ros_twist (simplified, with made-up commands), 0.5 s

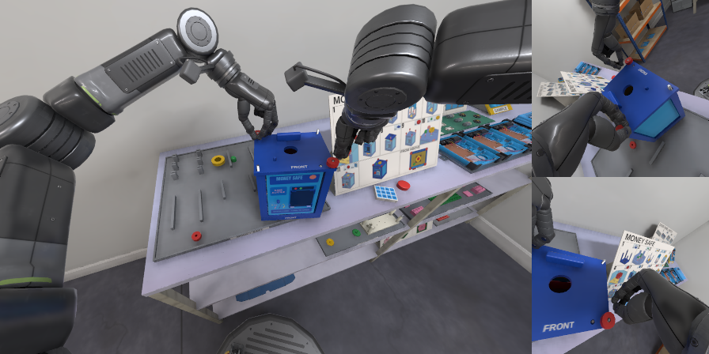R 485 -75 219, 2 -1 -100, 96 -27 2, 0, tips 15 41 123, 24 50 125, 6 49 125, -10 41 60, -21 40 55. L 532 118 217, 1 -2 -100, -8 100 -2, 2, tips 21 -35 123, 22 -47 123, 6 -57 125, -10 -43 56, -22 -42 51. Base. Head 12 38. Camera 154 17 471, 67 16 -73, 20 -98 -3

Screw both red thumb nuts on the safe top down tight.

right_twist: {linear: {x: -0.001, y: 0.001, z: 0.001}, angular: {x: 0.01, y: 0.00, z: -0.27}}
right_gripper: {position: 0.000}
right_thumb: {thumb_x: 0.001, thumb_y: 0.003, thumb_z: 0.001}
right_index: {index_x: -0.001, index_y: -0.004, index_z: -0.001}
right_middle: {middle_x: 0.000, middle_y: 0.000, middle_z: 0.000}
right_ring: {ring_x: 0.000, ring_y: 0.000, ring_z: 0.000}
right_little: {little_x: 0.000, little_y: 0.000, little_z: 0.000}
left_twist: {linear: {x: 0.000, y: -0.001, z: 0.001}, angular: {x: -0.01, y: -0.01, z: -0.27}}
left_gripper: {position: 0.000}
left_thumb: {thumb_x: 0.012, thumb_y: -0.009, thumb_z: -0.005}
left_index: {index_x: -0.003, index_y: 0.013, index_z: -0.004}
left_middle: {middle_x: 0.001, middle_y: -0.008, middle_z: 0.011}
left_ring: {ring_x: 0.000, ring_y: 0.000, ring_z: 0.000}
left_little: {little_x: 0.000, little_y: 0.000, little_z: 0.000}
cmd_vel: {linear: {x: 0.000, y: 0.000}, angular: {z: 0.000}}
head: {pan: 0.00, tilt: 0.00}
